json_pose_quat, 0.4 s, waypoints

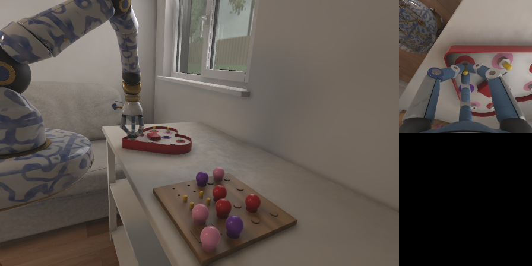R 365 358 59, 2 1 -100, 93 37 3, 6, tips 0 -11 146, 9 5 146, -10 6 146. Camera 287 -603 352, 36 89 -27, 93 -36 8
{"arm": {"position": [0.365, 0.358, 0.059], "rotation": [0.006, 0.561, 0.827, 0.011], "gripper": 0.006, "thumb": [0.000, -0.011, 0.146], "index": [0.009, 0.005, 0.146], "middle": [-0.010, 0.006, 0.146]}}

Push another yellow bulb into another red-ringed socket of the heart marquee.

{"arm": {"position": [0.365, 0.356, 0.046], "gripper": 0.021, "thumb": [0.000, 0.013, 0.131], "index": [-0.019, -0.012, 0.123], "middle": [0.019, -0.011, 0.123]}}
